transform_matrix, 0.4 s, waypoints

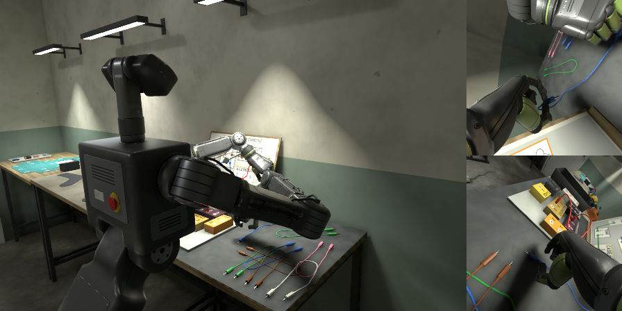R 437 -18 48, 0 -1 -100, -17 99 -1, 12, tips 17 28 106, 17 66 108, 6 43 74, -10 40 66, -22 39 59. L 647 37 159, 42 -7 -91, 18 98 0, 0, tips 19 -35 106, 23 -55 108, 7 -45 63, -10 -43 56, -22 -42 51. Base. Camera -386 -730 564, 72 67 -21, 67 -74 -4
right matrix: -0.985 -0.171 0.002 0.437 -0.171 0.985 -0.011 -0.018 0.000 -0.011 -1.000 0.048; gripper: 0.012; thumb: 0.017 0.028 0.106; index: 0.017 0.066 0.108; middle: 0.006 0.043 0.074; ring: -0.010 0.040 0.066; little: -0.022 0.039 0.059
left matrix: -0.891 0.178 0.417 0.647 0.162 0.984 -0.074 0.037 -0.424 0.001 -0.906 0.159; gripper: 0.000; thumb: 0.019 -0.035 0.106; index: 0.023 -0.055 0.108; middle: 0.007 -0.045 0.063; ring: -0.010 -0.043 0.056; little: -0.022 -0.042 0.051
base: 0.000 0.000 0.000

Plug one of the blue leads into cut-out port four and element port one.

right matrix: -0.985 -0.172 0.001 0.432 -0.172 0.985 0.000 -0.006 -0.001 0.000 -1.000 -0.010; gripper: 0.013; thumb: 0.017 0.027 0.106; index: 0.017 0.066 0.107; little: -0.022 0.040 0.059
left matrix: -0.891 0.178 0.417 0.647 0.162 0.984 -0.073 0.036 -0.423 0.002 -0.906 0.159; thumb: 0.021 -0.044 0.102; index: 0.021 -0.045 0.101; ring: -0.010 -0.043 0.055; little: -0.021 -0.042 0.051
